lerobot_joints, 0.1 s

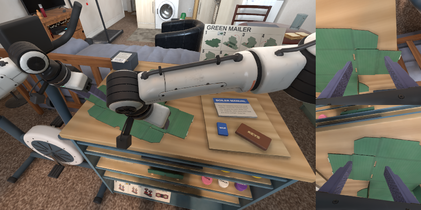R joints 99 -1 -99 97 70 -92 122, 466 47 53, 49 -13 -86, 36 93 7, 80. L joints 52 56 -41 104 65 -80 23, 569 298 54, 48 -17 -86, 23 97 -6, 80. Torso joints 278. Base. Head 5 44. Camera 152 8 431, 72 6 -69, 9 -100 0
{"right_j1.pos": 99.1, "right_j2.pos": -1.2, "right_j3.pos": -99.3, "right_j4.pos": 97.3, "right_j5.pos": 70.0, "right_j6.pos": -91.7, "right_j7.pos": 121.7, "right_grip.pos": 62, "left_j1.pos": 52.5, "left_j2.pos": 56.4, "left_j3.pos": -41.4, "left_j4.pos": 103.6, "left_j5.pos": 65.2, "left_j6.pos": -80.2, "left_j7.pos": 22.8, "left_grip.pos": 62, "t1.pos": 277.8, "forward.pos": 0.0, "left.pos": 0.0, "turn_left.pos": 0.0, "pan.pos": 5.1, "tilt.pos": 43.9}

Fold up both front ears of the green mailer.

{"right_j1.pos": 99.2, "right_j2.pos": -1.8, "right_j3.pos": -100.1, "right_j4.pos": 98.7, "right_j5.pos": 70.4, "right_j6.pos": -91.6, "right_j7.pos": 123.8, "right_grip.pos": 62, "left_j1.pos": 50.6, "left_j2.pos": 58.4, "left_j3.pos": -41.0, "left_j4.pos": 105.5, "left_j5.pos": 65.5, "left_j6.pos": -79.1, "left_j7.pos": 23.1, "left_grip.pos": 62, "t1.pos": 277.3, "forward.pos": 0.0, "left.pos": 0.0, "turn_left.pos": 0.0, "pan.pos": 5.0, "tilt.pos": 43.9}
